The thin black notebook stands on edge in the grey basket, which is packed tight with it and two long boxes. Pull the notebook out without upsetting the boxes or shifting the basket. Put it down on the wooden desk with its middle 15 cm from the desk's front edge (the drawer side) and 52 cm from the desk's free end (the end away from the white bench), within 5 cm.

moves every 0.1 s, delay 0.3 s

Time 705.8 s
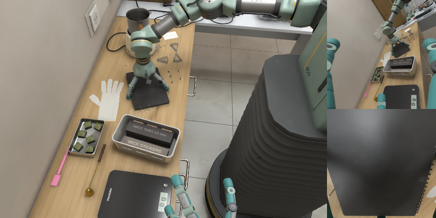C553 R480708434500600500403500526142t500402636i585550636m414549636e542618450 L513628289474507596596511526142t500582647i571459647m429459647e595600221

Rm526485511
hold
Ri477485510
Rt500519508
hold
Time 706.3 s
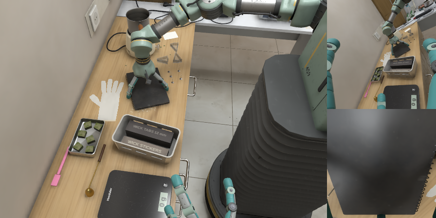C553 R479708434500600500403500526142t500403636i582548638m418547638e542619450 L513628289474507596596510526142t500582647i571459647m429459647e594600221

hold
R502499499
R502496499i478484510
R501492499
R500487500500500500500
R500482500t500519509i479483510m522487509
R500480501t500519508i478482510m515490506
R501481501
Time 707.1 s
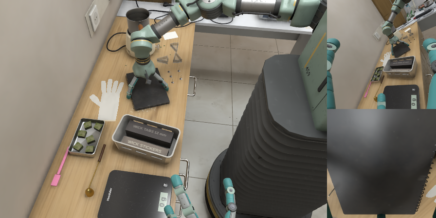C553 R479708434500600500403500526142t500403636i582548638m419546639e542618450 L513628289474507596596510526142t500582647i571459647m429459647e594600221

R501483501t500520508i479481509m513490505
R501488500
R501492500t501520508i479480509m512490505
hold
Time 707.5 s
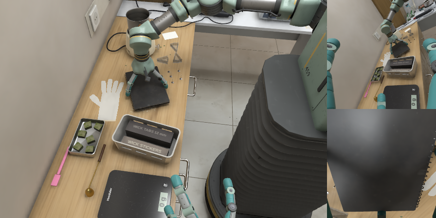C553 R479703434500600500403500526142t500404637i581548638m425544642e542615450 L513628289474507596596510526142t500582647i571459647m429459647e595600221

Rt501520508i480479509
Rt501520508i480478509m511491505
Rt501520509m511492505
R501497498t502521508m510492504
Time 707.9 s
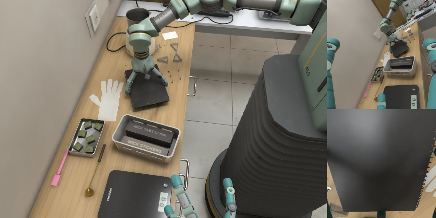C553 R479700434500600500403500526142t500404637i581547638m424544642e542613451 L513628289474507596596510526142t500582647i571459647m429459647e595600221

R500496493500501500500t502521508i480478509m509492504
R500495488500503500500t502522508
R500493484500507500500t502522509i480477510m508493504
R502492483499510500500t502522509
R504493483499513500500t502522509m507493504
R506495483499515500500t502522509i480476509m506494503
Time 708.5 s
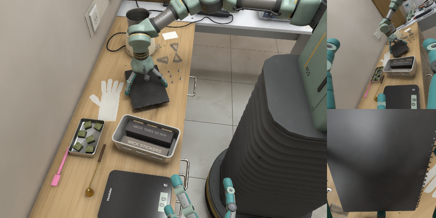C553 R478700432500600500404500527142t500404637i581547638m424543642e541613449 L513628289474507596596510526142t500582647i571459647m429459647e595600221

R507497483500516500500t502523509
R508498484500517500500t502523509m505494503
R509500485500517500500t502523509i480475509
R510501486500517500500t502523509m504495502
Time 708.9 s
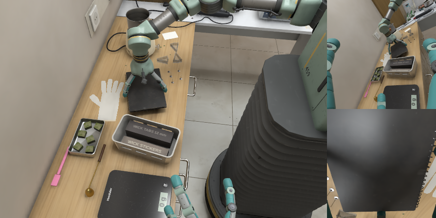C553 R479699426500600500408500539142t500403637i581547639m424544641e541611448 L513628289474507596596510526142t500582647i571459647m429459647e595600221

R511502487499517500500t502524509
R511502487499517500500t503524509m504495502
R512503487499517500500t503524509
R512507486500515500500t503524509e498500493
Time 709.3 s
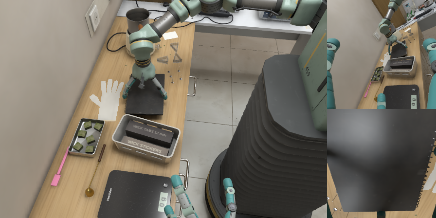C553 R481699421500600500417500556142t500403637i581547639m424544641e540610447 L513628289474507596596510526142t500582647i571459647m429459647e595600221

R511512487500511500500t503524509
R508516490500508500500t503524509i480475509
R505517494t503524509
R503513498t503524509
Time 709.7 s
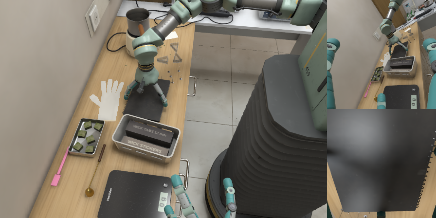C553 R484701417500600500429500570142t500404637i581547639m423544641e540610447 L513628289474507596596510526142t500582647i571459647m429459647e595600221

R502507500t503524509
Rt503524509
Rt503523509
Rt503523509
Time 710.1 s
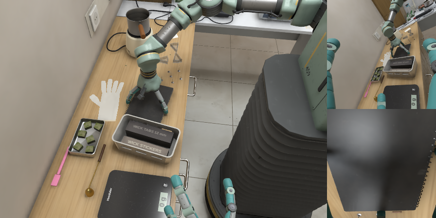C553 R486707414500600500434500575142t500404637i582547638m423543641e540613444 L513628289474507596596510526142t500582647i571459647m429459647e594600221

Rt503523509m505496503
Rt502517507i482486509m504497502
Rt501506503i495494504m501499501
R502500501t500499499i501500499m499500499
R502499502500500499500t500498498i502500498m498501498
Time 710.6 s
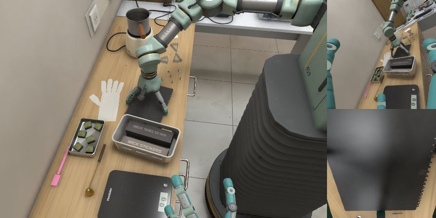C553 R486707414499600500434500575142t500405637i582548638m423543641e540613445 L513628289474507596596511526142t500582647i571459647m429459647e594600221

R502498501t500497498i503501498m497502498
R502497501t500496497i504501498m495503498
R502494501t500493494i507503496m492506495
R502488501t500495496i504502497m492506495
R502479501500500501500i503502498m493505495
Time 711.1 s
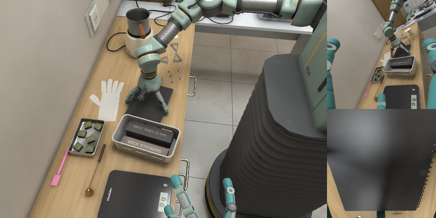C553 R486707414500600500434500575142t500401635i585550635m420544639e540613445 L513628289474507596596510526142t500582647i571459647m429459647e594600221

R504467501500500505500t500494496i506503496m490506493
R506456501500500510500t500495496
R509452503500500515500
R511453503500500520500i501501499
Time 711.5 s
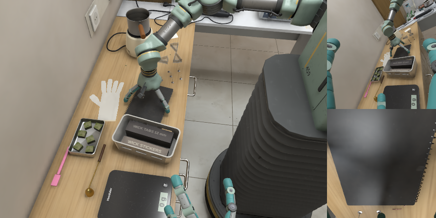C553 R486703414500600500434500575142t500396631i590552632m411551634e540611445 L513628289474507596596510526142t500582647i571459647m429459647e594600221

R513458504500500522500m499501499e521464534
R515462503499500523500e522473534
R516466503499500524500e522481533
R517467503499500524500
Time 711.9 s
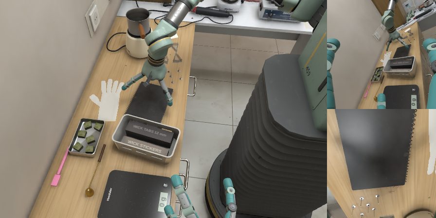C553 R488689415482598501435488575142t500391627i596555629m405555629e544598454 L513628289474507596596510526142t500582647i571459647m429459647e594600221

R518470503499500522500
R518472504499500520500
R517477504499500516500
R515481504499500512500
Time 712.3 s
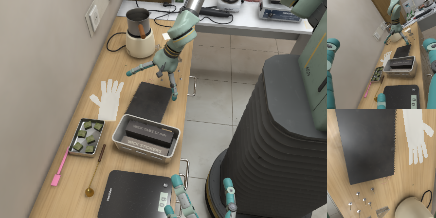C553 R492678416457590500440472575142t500391627i596555629m404555628e551589465 L513628289474507596596511526142t500582647i571459647m429459647e594600221

R510487503
hold
hold
hold
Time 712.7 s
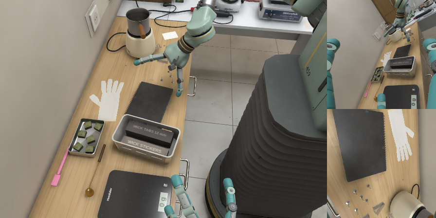C553 R496671417443582499446463575142t500391627i596555629m404555628e556586471 L513628289474507596596511526142t500582647i571459647m429459647e594600221

hold
hold
hold
hold
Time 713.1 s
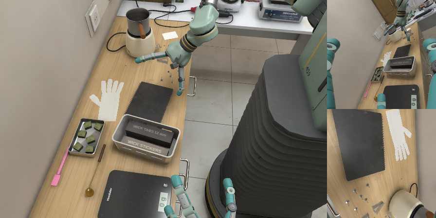C553 R497670417441581499447462576142t500391627i596555629m404555628e557586472 L513628289474507596596510526142t500582647i571459647m429459647e594600221

hold
hold
hold
hold
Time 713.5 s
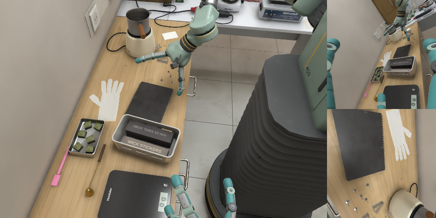C553 R497670417441581499447462576142t500391627i596555629m404555628e557586472 L513628289474507596596510526142t500582647i571459647m429459647e594600221

hold
hold
hold
hold
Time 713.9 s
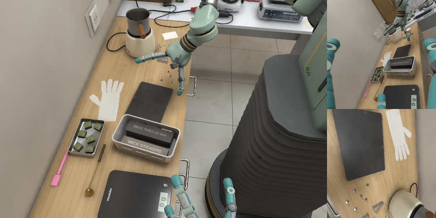C553 R497670417441581499447462576142t500391627i596555629m404555628e557586472 L513628289474507596596510526142t500582647i571459647m429459647e594600221

done
